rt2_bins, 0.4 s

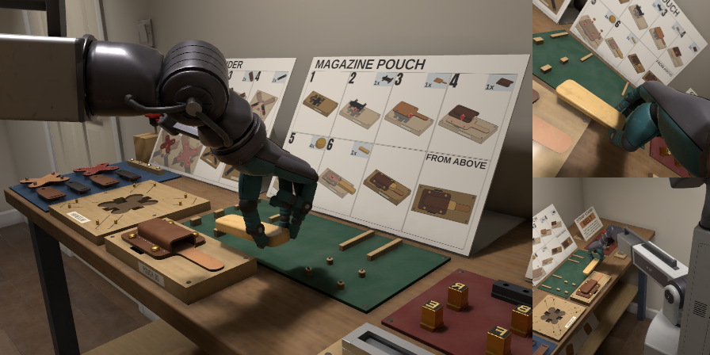R 692 -259 66, 1 1 -100, 99 11 1, 29, tips 15 23 122, 24 68 123, 6 66 123, -8 28 65, -17 31 56. Base. Camera 355 -740 306, 54 80 -28, 82 -57 -6

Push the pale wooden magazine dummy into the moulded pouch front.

0 88 125 121 128 128 128 217 128 128 128 128 128 128 128 128 128 128 128 128 128 128 128 128 128 128
